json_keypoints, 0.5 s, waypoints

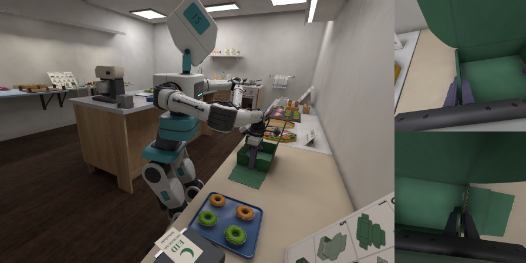R 458 -130 835, 0 0 -100, -28 -96 -1, 16. L 514 82 850, 65 -19 -73, -28 -96 0, 9. Base. Camera 374 -955 1290, -22 91 -34, 97 25 4
{"right": {"points": [458.0, -130.5, 955.1, 463.4, -112.6, 835.2, 453.5, -147.3, 835.0]}, "left": {"points": [435.7, 104.2, 937.7, 510.2, 68.0, 849.7, 518.2, 95.7, 849.8]}, "base": [0.0, 0.0, 0.000]}

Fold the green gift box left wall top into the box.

{"right": {"points": [459.5, -133.5, 981.5, 466.5, -109.7, 861.5, 452.8, -157.6, 861.5]}, "left": {"points": [438.4, 103.3, 930.2, 512.5, 71.0, 840.9, 518.1, 90.6, 840.8]}, "base": [0.0, -0.1, 0.000]}
